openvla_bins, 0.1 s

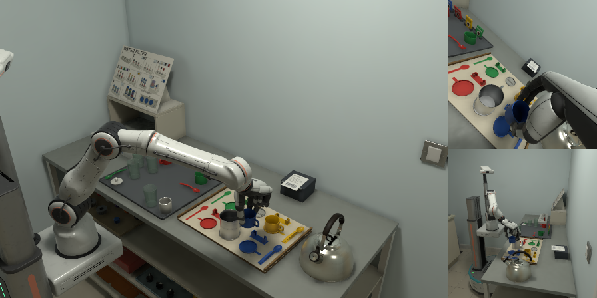R 87 236 1546, 1 87 49, 51 -43 75, 53, tips 23 28 176, 34 102 178, 9 103 178, -14 61 79, -31 59 72. Base. Camera 1113, -1 -88 -48

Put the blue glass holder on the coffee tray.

129 145 134 128 126 127 71 128 128 128 128 128 128 128 128 128 128 128 128 128 128 128 128 128 128
